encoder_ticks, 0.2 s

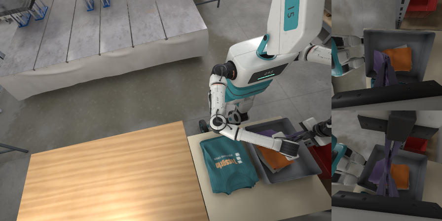R joints 83 27 -72 78 -72 89 -43, 492 -41 219, -19 46 -86, 98 12 -16, 6. L joints 119 10 -124 75 -45 76 146, 482 43 216, -15 -7 -99, 98 13 -16, 8. Torso joints 380. Base. Camera 585 -624 1154, -47 2 -88, 26 96 -12
2996,2359,1228,2932,1227,3061,1554,6,3401,2160,641,2904,1541,2915,3714,8,380,0,0,2048

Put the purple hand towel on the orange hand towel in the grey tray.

2989,2353,1224,2919,1223,3059,1545,5,3387,2157,639,2893,1540,2914,3706,6,380,0,0,2048
